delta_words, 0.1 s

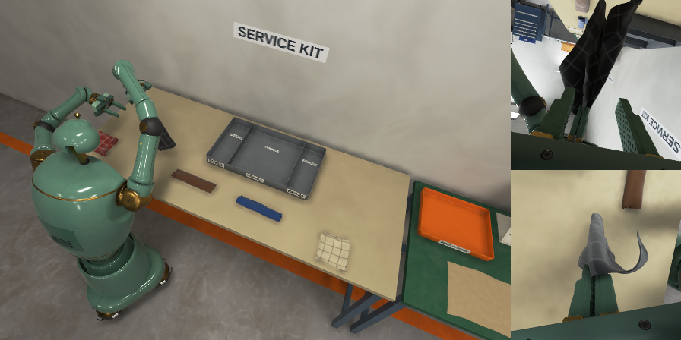R -458 950 1100, 27 96 -2, -6 0 -100, 2. L -629 1036 1169, 92 18 -35, 36 0 93, 48. Base. Camera 1287, 5 78 62, 100 -7 0

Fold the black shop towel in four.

R left 3 away 1 cw 6 close 1 L right 0 B500500500
